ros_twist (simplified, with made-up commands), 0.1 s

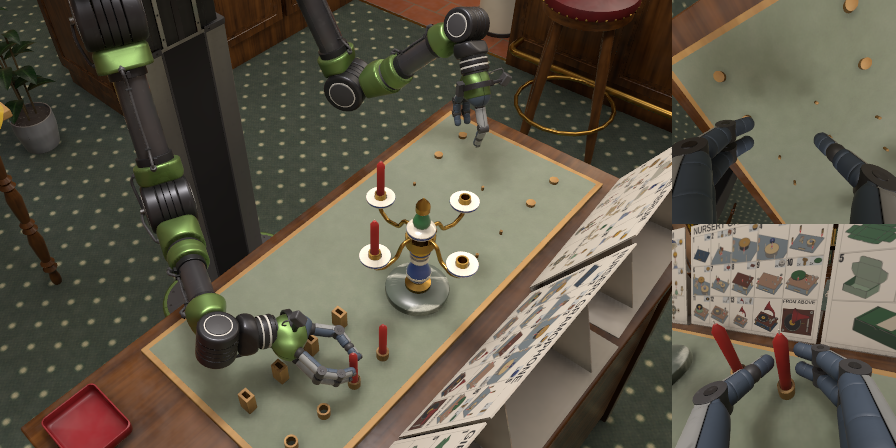R 714 -270 79, 87 38 -31, 40 -92 0, 21, tips 0 -19 146, 12 19 147, -12 19 147. L 523 330 145, 1 0 -100, 87 -50 0, 65, tips 0 41 145, 12 -40 146, -12 -40 147. Base. Camera 1182 -725 1112, -50 48 -72, 72 70 -4

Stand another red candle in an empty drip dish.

right_twist: {linear: {x: 0.000, y: 0.000, z: 0.000}, angular: {x: 0.00, y: 0.00, z: 0.00}}
right_gripper: {position: 0.013}
right_thumb: {thumb_x: 0.000, thumb_y: 0.028, thumb_z: 0.000}
right_index: {index_x: 0.000, index_y: -0.041, index_z: 0.001}
right_middle: {middle_x: 0.000, middle_y: -0.026, middle_z: 0.000}
left_twist: {linear: {x: 0.000, y: 0.000, z: 0.000}, angular: {x: 0.00, y: 0.00, z: 0.00}}
left_gripper: {position: 0.065}
left_thumb: {thumb_x: 0.000, thumb_y: 0.000, thumb_z: 0.000}
left_index: {index_x: 0.000, index_y: 0.000, index_z: 0.000}
left_middle: {middle_x: 0.000, middle_y: 0.000, middle_z: 0.000}
cmd_vel: {linear: {x: 0.000, y: 0.000}, angular: {z: 0.00}}
